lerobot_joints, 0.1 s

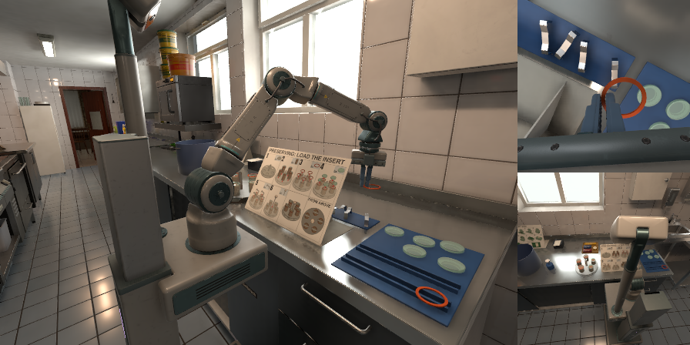R joints -1 37 -31 84 21 67 -66, 591 -180 159, -3 4 -100, 53 -85 -5, 6. Torso joints 564. Base. Camera -233 -610 429, 59 76 -25, 78 -62 -3
{"j1.pos": -1.2, "j2.pos": 36.8, "j3.pos": -31.5, "j4.pos": 84.0, "j5.pos": 21.0, "j6.pos": 67.4, "j7.pos": -66.3, "grip.pos": 5, "t1.pos": 563.5, "forward.pos": 0.0, "left.pos": 0.0, "turn_left.pos": 0.0}

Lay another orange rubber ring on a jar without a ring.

{"j1.pos": -7.8, "j2.pos": 34.8, "j3.pos": -31.1, "j4.pos": 85.5, "j5.pos": 20.6, "j6.pos": 67.7, "j7.pos": -61.1, "grip.pos": 5, "t1.pos": 564.0, "forward.pos": 0.0, "left.pos": 0.1, "turn_left.pos": 0.0}
